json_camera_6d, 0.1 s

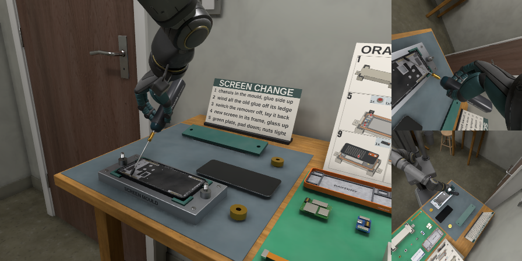R -72 -28 559, 21 75 62, -83 -21 52, 21, tips 12 22 104, 20 55 105, 5 55 105. Base. Camera 286, 2 -94 -34
{"arm": {"position": [-0.072, -0.028, 0.559], "rotation": [-0.521, 0.625, -0.581, -0.828, -0.206, 0.521], "gripper": 0.021, "thumb": [0.012, 0.022, 0.104], "index": [0.020, 0.055, 0.105], "middle": [0.005, 0.055, 0.105]}, "base": [0.000, 0.000, 0.000]}

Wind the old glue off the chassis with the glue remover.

{"arm": {"position": [-0.070, -0.028, 0.557], "rotation": [-0.521, 0.626, -0.580, -0.828, -0.206, 0.521], "gripper": 0.006, "thumb": [0.014, 0.038, 0.099], "index": [0.019, 0.048, 0.103], "middle": [0.005, 0.046, 0.101]}, "base": [0.000, 0.000, 0.000]}
